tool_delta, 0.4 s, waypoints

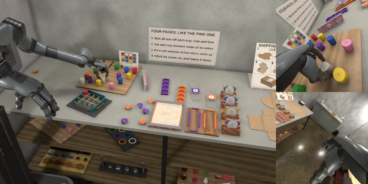R -324 506 635, 0 100 0, 98 0 -19, 96, tips 17 -13 122, 29 106 123, 6 107 125, -18 107 121. L -283 1021 1630, 0 100 0, -90 0 -44, 22, tips 17 -20 124, 26 -73 125, 6 -44 75, -13 -40 66. Base. Camera 1883, -2 58 81, 100 3 0

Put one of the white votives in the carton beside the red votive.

R500500500 L500500504500500500494t500499500i500506500m500500500r500500499 B500500500
